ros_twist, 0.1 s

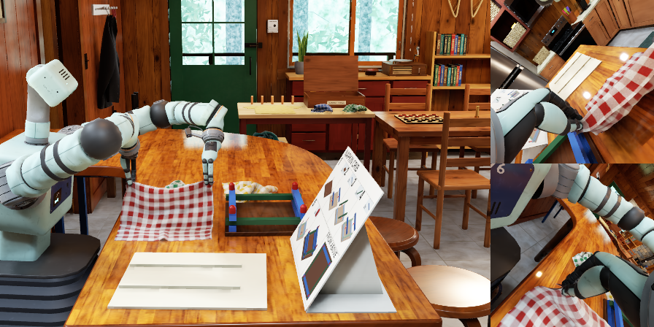R 311 34 1135, 0 0 -100, 0 100 0, 0, tips 10 31 106, 17 39 104, 5 42 106. L 541 36 1136, 1 -1 -100, -4 100 -1, 0, tips 12 -33 105, 19 -41 105, 5 -41 105. Base. Camera 695 -1695 1626, -3 97 -24, 100 3 0

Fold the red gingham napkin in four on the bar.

right_twist: {linear: {x: -0.001, y: 0.018, z: -0.013}, angular: {x: 0.00, y: 0.00, z: 0.00}}
right_gripper: {position: 0.000}
right_thumb: {thumb_x: 0.000, thumb_y: 0.000, thumb_z: 0.000}
right_index: {index_x: 0.000, index_y: 0.000, index_z: 0.000}
right_middle: {middle_x: 0.000, middle_y: 0.000, middle_z: 0.000}
left_twist: {linear: {x: -0.004, y: 0.016, z: -0.017}, angular: {x: 0.00, y: 0.00, z: 0.00}}
left_gripper: {position: 0.000}
left_thumb: {thumb_x: 0.000, thumb_y: 0.000, thumb_z: 0.000}
left_index: {index_x: 0.000, index_y: 0.000, index_z: 0.000}
left_middle: {middle_x: 0.000, middle_y: 0.000, middle_z: 0.000}
cmd_vel: {linear: {x: 0.000, y: 0.000}, angular: {z: 0.00}}
